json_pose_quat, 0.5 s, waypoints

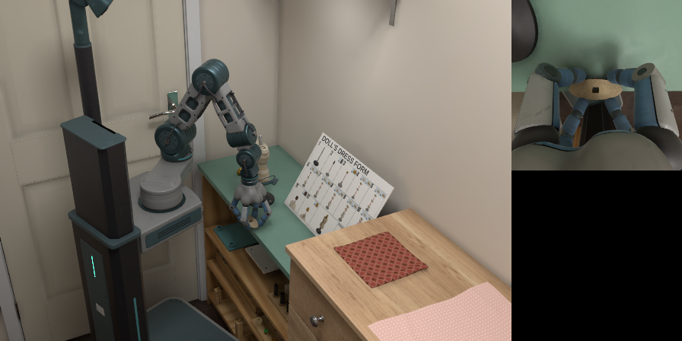R 317 -162 18, 2 -1 -100, -91 -42 -2, 52, tips 0 -37 157, 35 0 157, 0 34 157, -35 0 157. Base. Camera -1000 -1467 1300, 62 60 -50, 70 -71 0
{"arm": {"position": [0.317, -0.162, 0.018], "rotation": [0.003, -0.844, 0.536, -0.013], "gripper": 0.052, "thumb": [0.000, -0.037, 0.157], "index": [0.035, 0.000, 0.157], "middle": [0.000, 0.034, 0.157], "ring": [-0.035, 0.000, 0.157]}, "base": [0.000, 0.000, 0.000]}

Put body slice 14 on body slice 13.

{"arm": {"position": [0.316, -0.161, 0.015], "rotation": [0.022, -0.841, 0.532, -0.092], "gripper": 0.055, "thumb": [0.000, -0.038, 0.157], "index": [0.037, 0.000, 0.157], "middle": [0.000, 0.037, 0.157], "ring": [-0.037, 0.000, 0.157]}}
